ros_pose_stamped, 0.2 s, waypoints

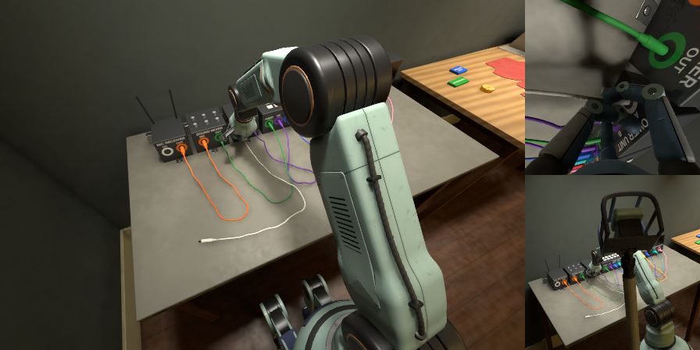R 632 6 42, 39 -3 -92, 92 -11 39, 18, tips 0 29 102, 7 -9 126, -9 -7 127. Base. Camera 46 180 589, 56 -25 -79, -41 -91 0
pose: {position: {x: 0.6322, y: 0.0059, z: 0.0417}, orientation: {x: 0.732, y: 0.652, z: 0.137, w: 0.141}}
gripper: {position: 0.0182}
thumb: {thumb_x: 0.0000, thumb_y: 0.0285, thumb_z: 0.1024}
index: {index_x: 0.0067, index_y: -0.0090, index_z: 0.1260}
middle: {middle_x: -0.0094, middle_y: -0.0066, middle_z: 0.1272}
base: {forward: 0.0000, left: 0.0000, turn_left: 0.000}

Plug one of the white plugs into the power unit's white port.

pose: {position: {x: 0.6484, y: 0.0053, z: 0.0417}, orientation: {x: 0.731, y: 0.652, z: 0.140, w: 0.144}}
gripper: {position: 0.0045}
thumb: {thumb_x: 0.0000, thumb_y: 0.0286, thumb_z: 0.1023}
index: {index_x: -0.0058, index_y: -0.0002, index_z: 0.1223}
middle: {middle_x: 0.0049, middle_y: -0.0011, middle_z: 0.1226}
base: {forward: 0.0001, left: 0.0000, turn_left: 0.000}
